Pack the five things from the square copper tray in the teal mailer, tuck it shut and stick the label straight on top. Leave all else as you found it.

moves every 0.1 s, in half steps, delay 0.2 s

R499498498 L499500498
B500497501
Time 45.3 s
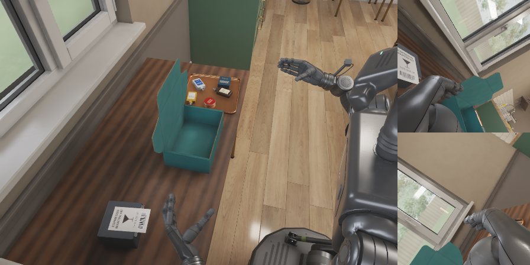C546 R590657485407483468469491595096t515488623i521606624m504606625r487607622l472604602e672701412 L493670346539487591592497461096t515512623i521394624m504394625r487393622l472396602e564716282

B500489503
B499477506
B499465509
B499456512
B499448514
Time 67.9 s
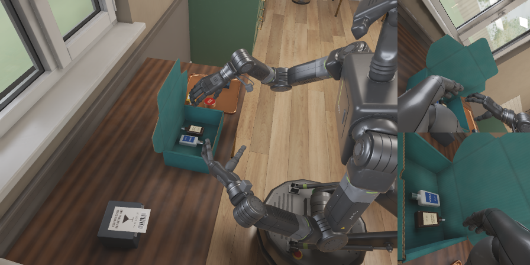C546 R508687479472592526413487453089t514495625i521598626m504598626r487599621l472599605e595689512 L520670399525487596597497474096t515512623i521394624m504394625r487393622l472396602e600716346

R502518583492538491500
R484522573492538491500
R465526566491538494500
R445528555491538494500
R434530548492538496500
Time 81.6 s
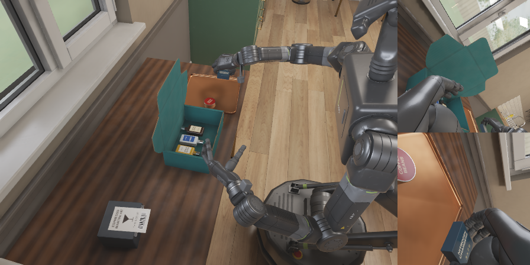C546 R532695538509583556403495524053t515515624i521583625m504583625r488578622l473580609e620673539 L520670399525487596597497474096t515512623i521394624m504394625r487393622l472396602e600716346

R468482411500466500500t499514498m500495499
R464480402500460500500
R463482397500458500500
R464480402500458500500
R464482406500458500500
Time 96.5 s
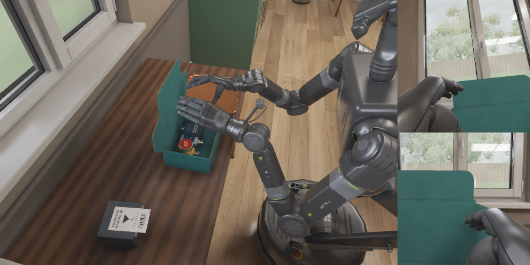C546 R502672465426555462434447554096t516488623i521606624m504606626r487607622l472601604e611709494 L496650423436543563562578509096t515512623i521394624m504394625r487393622l472396602e574709355

R508488526466524499500e498500497 L484488523487486516500e477486508
R508488526467524500500e495498503 L482488524485486517500e472482504
R506488527468524499500e493496500 L482488527485486517500e470482505
R505488530468524499500e488494503 L480488528485488517500e474484515
R500484536468524499500e483486514 L478488529487488516500e474482519
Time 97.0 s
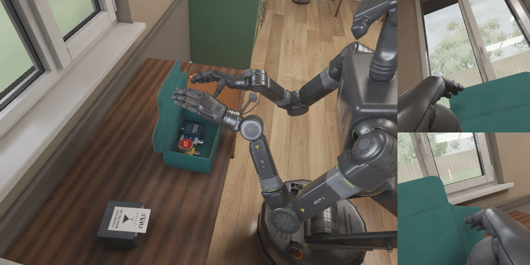C546 R503670472418545464447467579096t516488623i521606624m504606626r487607622l472601604e611709493 L491647429423540549549587505096t515512623i521394624m504394625r487393622l472396602e568705357

R493484543468524499500e479486512 L475488531487488516500e471480517
R478484550470524498500e469484504 L473488532487488516500e466474513
R460488553470522498500e458476506 L470490534487486516500e464470514
R433494537476518499500e446464512 L466492539487486516500e463468517
R414504516483514499500e439458509 L465492542487488516500e463464520
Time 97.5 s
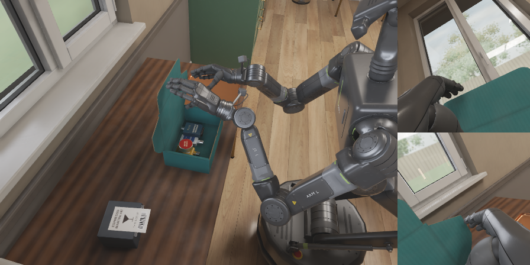C546 R498666484412536470465492593096t516488623i521606624m504606626r487607622l472601604e604705495 L483645436413534535536593499096t515512623i521394624m504394625r487393622l472396602e560699361

R417506505490508499500e444456510 L469492537487490513500e465464516
R435500502e458460516 L475492528492492510500e468466509
R466496503e477474515 L487494516496496505500
hold
hold
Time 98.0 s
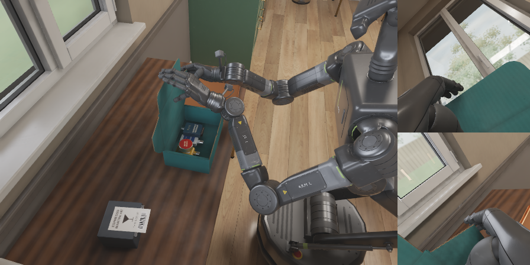C546 R481667487410534473471500596096t515488623i521606624m504606626r487607622l472601604e593695499 L475644444407528525527596493096t515512623i521394624m504394625r487393622l472396602e552691365

hold
hold
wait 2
R501498497 L502496496
hold
R501498497
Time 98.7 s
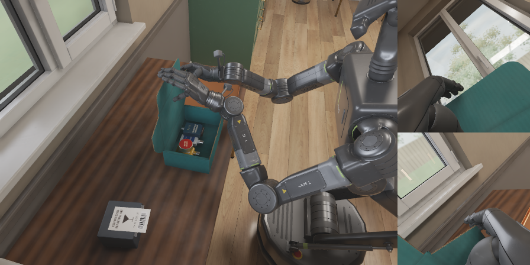C546 R481667487410534473471500596096t515488623i521606624m504606626r487607622l472601604e593695499 L475643444407528525527596493096t515512623i521394624m504394625r487393622l472396602e552691365

hold
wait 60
L504512499
L508526497
L518530495
L528518491
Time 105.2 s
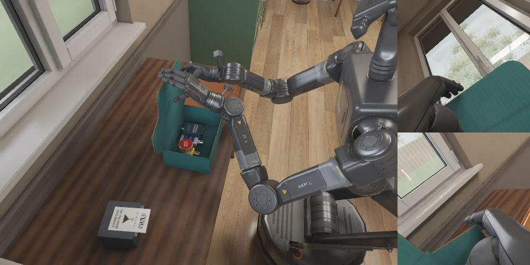C546 R481667487410534473471500596096t515488623i521606624m504606626r487607622l472601604e593695499 L476646444407528526527596493096t515512623i521394624m504394625r487393622l472396602e553693364

L534518490
L536524489498500501500i500505502
L537538487499500503500i500507503e527526475
L538552489501500504500i500509504r500503501
R504500499t502503501 L537564490500500500500i499512505
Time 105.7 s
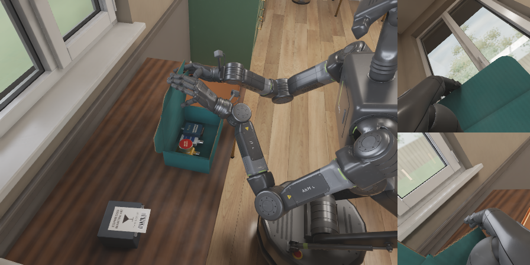C546 R481667487410534473471500596096t514486622i521606624m504606626r487607622l472601604e593695499 L484650442407525526524597493096t515512623i521386621m504392625r487389620l472396602e558698360

R511498498500502500500 L536570489497500492500i499515506m500503501r500507502
R522498500500504500500 L536556489495500482500i500515505r500506502
R527494501500504500500 L538540489492500469500i500513504r500502501
R532494501500504500500t500499500 L534528490490500463500r500499500e504502499
R531496499500504500500 L528520491488500460500r500498499e491492508
